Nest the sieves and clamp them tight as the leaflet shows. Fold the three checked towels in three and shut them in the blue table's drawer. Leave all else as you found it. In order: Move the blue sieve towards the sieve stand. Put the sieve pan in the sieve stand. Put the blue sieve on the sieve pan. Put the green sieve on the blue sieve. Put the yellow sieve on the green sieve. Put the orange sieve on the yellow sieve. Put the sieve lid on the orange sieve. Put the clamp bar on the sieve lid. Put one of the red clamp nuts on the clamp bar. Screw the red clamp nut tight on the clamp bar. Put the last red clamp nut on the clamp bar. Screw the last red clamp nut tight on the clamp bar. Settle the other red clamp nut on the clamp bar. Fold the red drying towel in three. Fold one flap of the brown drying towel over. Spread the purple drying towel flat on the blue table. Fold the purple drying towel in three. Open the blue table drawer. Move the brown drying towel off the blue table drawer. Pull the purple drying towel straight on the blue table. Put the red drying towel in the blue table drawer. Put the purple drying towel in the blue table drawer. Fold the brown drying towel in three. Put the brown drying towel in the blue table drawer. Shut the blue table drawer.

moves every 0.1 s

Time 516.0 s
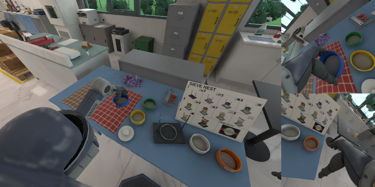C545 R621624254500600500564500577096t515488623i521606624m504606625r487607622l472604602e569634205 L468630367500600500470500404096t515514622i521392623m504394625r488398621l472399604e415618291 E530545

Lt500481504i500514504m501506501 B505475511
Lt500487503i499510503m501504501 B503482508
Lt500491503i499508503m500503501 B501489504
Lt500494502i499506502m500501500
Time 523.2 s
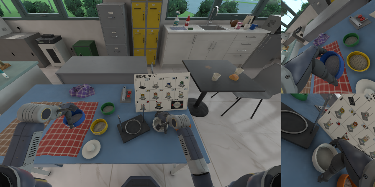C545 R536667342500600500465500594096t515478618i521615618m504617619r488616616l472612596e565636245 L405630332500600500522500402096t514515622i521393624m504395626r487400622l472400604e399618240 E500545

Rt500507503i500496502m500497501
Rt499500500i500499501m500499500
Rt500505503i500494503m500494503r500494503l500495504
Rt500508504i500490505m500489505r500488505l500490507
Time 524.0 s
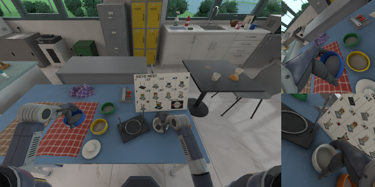C545 R536667342500600500465500594096t515484621i521609622m504606625r488605622l472604603e565636245 L405630332500600500522500402096t514515622i521393624m504395626r487400622l472400604e399618240 E500545

Rt501518504i500490504m500492501
Rt501524505i500490503m500492501
Rt501522506r500497501
Rt500518505i499491502m500493500 Lt499480505m501507501r500503501
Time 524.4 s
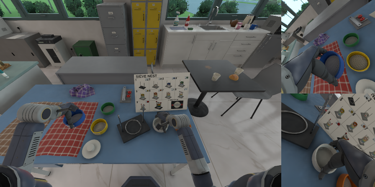C545 R536666342500600499465500594096t515485620i521608623m504606625r488602621l472600605e565636246 L405630333500600500522500402096t514515622i521393624m504395626r487400622l472400604e399618240 E500545

R500502500t500516506i499492503
Rm500493501r500498500
Rt500516505i500493502 Lt500480505i500512504m500507501r500501500
Rt500515505i500493502m500494501
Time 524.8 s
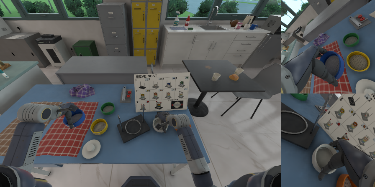C545 R536666342500600499465501594096t515484620i521609623m504606625r487601622l472600605e565636246 L405630333500600500522500402096t514516622i521393624m504395626r487400622l472400604e399618240 E500545

Rt500514505i500494502m501495501
Rt500515506
R501500499
R501497500t500516506i499494502
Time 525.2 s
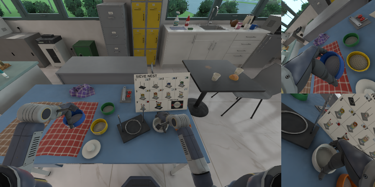C545 R536666342500600499465501594096t515484620i521609623m504606625r487601621l472600605e565636246 L405630333500600500522500402096t514516621i521394624m504396626r487400622l472400604e399618240 E500545

R501493500
R500489498t500516505i499493502m500493500r501497501e507499504
R500487495t499517506i499490504m500490500r501497501l500498501e505499502
R499487491t499514505m500490500r501497500e496501496
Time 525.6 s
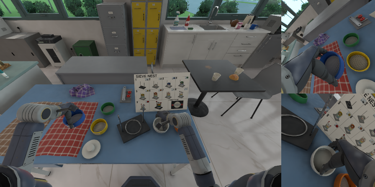C545 R536661340500600500465500594084t515501626i520601626m504599625r488599622l472599605e567636247 L405630332500600500522500402096t514516621i521394624m504396626r487400622l472400604e399618240 E500545

R497489483t500492499i501500500m500502500r500504499l500502499
R494491476t501488497i501504499m500506500r499506499l500504498 Lt501479505i499511503r500502500
R491493474m500506500
R494496483t500497499
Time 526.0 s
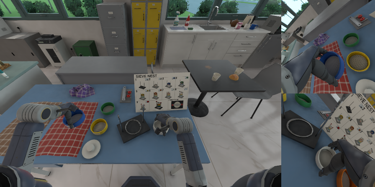C545 R533658332499600500466500594096t515492624i521603625m504603625r487603621l472602604e554637238 L405630332500600500522500402096t514516621i521394624m504396626r487401622l472400604e399618240 E500545

hold
hold
R502500500t500498500i500501500m500502500r500502500l500501499 L500503500t501479505i499510503m500505500r500499500
R502499501t500497499i500503499m500503500r500503500l500502499 L497507499
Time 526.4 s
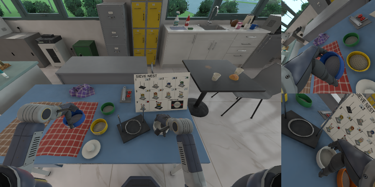C545 R533658331500600500466500594096t515489623i521604625m504604625r487605621l472602604e552637237 L405631332500600500522500402096t515516621i521394624m504397626r487401622l472400604e399618240 E500545

R502499502t500495498i500505498m500505499r500505499l500504497 L493515498r500501500
R503500504500499500500t500497499l500505497 L490522499
R505500506t500492495i500512494m500509495r500508496l501506496 L487529499
R506500508500499500500t500498499i500503498m500502499r500501499l500504497 L485532500r500499500
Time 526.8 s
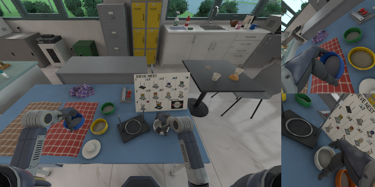C545 R535658334500600500465500594096t515482620i521610622m504612622r487612619l473607601e557637240 L400642333501600500522500402096t515516622i520394624m504396626r487401622l472400604e404622236 E500545

R506500507t500492496i500510494m500508495r500508495l500506495 L486532500e511507490
R505500506501499500500t500499500i500502499m500499501r500499501l499502499 L488530499e509505492
R504500505t500494496i500506495m500506495r500507496l500506495 L491526498t500479505r500502500
R503500504500499500500t500498499i500505497m500498501r500499501l499503498 L493522499
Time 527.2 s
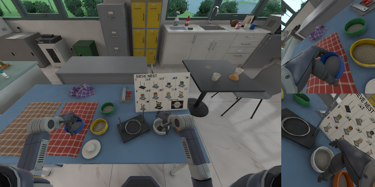C545 R536658337500600500463500593096t515478618i521612621m504616620r487617616l473609599e562637243 L395655333501600500522500402096t515516622i520394624m504396626r487401622l472400604e409625233 E500545

R502501502t500496497i500509493m500507495r500507495l499509492 L496519499
R502502501t498492494i500510492m500508494r500507494 L499517499r500499500
R502502500m500508494r500507494 L500514499
Rt499495496r500504497 L500511499
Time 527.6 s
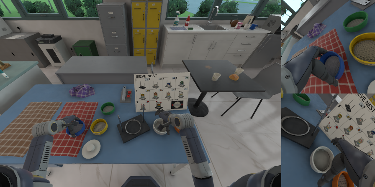C545 R537659337500600500463500593096t513470613i521623612m504624614r487623610l472615594e564636244 L393662333500600500522500402096t515516622i520394624m504396626r487400622l472400604e412627232 E500545

R501501499t502499498l499504497 L500507499r500501500
Rt502500500 L500505499
Rt501500500l499504496
R500500499
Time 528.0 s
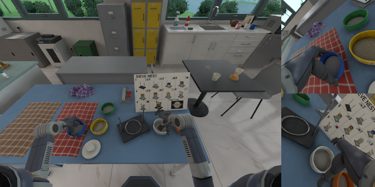C545 R537659337500600500463500593096t515469612i521624612m504624614r487625610l471620590e564636244 L393664333500600500522500402096t515516622i520394624m504396626r487401622l472400604e413627232 E500545

hold
Rl500501499
L501499499
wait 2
L502498499
Lt499479505i500509503m501505501
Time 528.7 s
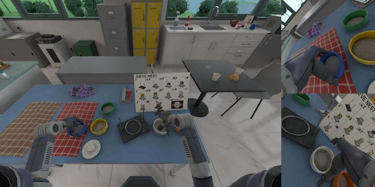C545 R537659337500600500463500593096t515469612i521624612m504624614r487625610l471621589e564636244 L394664333500600500522500402096t515516622i520394624m504396626r487401622l472400604e414627232 E500545

L501499499
hold
hold
R501501499
R501504499i500501499l500499501 Lt500486504i500507502m500505501l500501501
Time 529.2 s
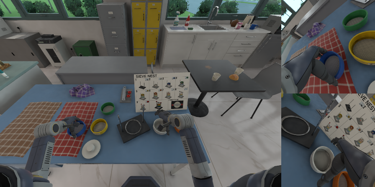C545 R537659337500600500463500593096t515469612i521624612m504624614r487625610l471621589e564636244 L394664333500600500522500402096t514515622i521393624m504395626r487400622l472400604e414627232 E500545

R500507499t500503502i500499500m500499500 Lt500495502i500502501m500502501l500500501
R500510498i500498502m500497502r500497502l501498502 Lt500501500i500499500m500499500r500499500l500499499
R500513498i500501500m500499500 Lt500501499i500497499m500497499r500497500l500497498
R500514499t500506503i500498501m500498500r500496503l501497503 Lt500498501i499500500m500500499r500499500l500500499
